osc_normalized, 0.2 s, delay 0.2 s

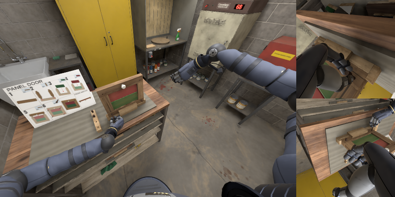R 656 -250 326, 84 17 -51, -49 63 -60, 69, tips 15 5 125, 21 89 125, 4 88 125, -13 89 122, -27 91 109. L 531 199 75, 85 50 -16, -37 78 50, 6, tips 15 -36 125, 24 -56 126, 6 -57 126, -10 -42 56, -22 -41 52. Base. Head -5 46. Camera 130 -7 670, 69 -6 -72, -9 -100 0

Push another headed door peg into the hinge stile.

[0.000, 0.000, 0.000, 0.000, 0.000, 0.000, -0.42, 0.000, 0.000, 0.000, 0.000, 0.000, 0.000, 0.000, 0.000, 0.000, 0.000, 0.000, 0.000, 0.000, 0.000, 0.000, 0.022, 0.010, 0.000, 0.000, -0.007, 0.035, 1.00, 0.000, 0.000, 0.000, 0.000, 0.000, 0.000, 0.000, 0.000, 0.000, 0.000, 0.000, 0.000, 0.000, 0.000, 0.000, 0.000, 0.000, 0.000, 0.000, 0.000]
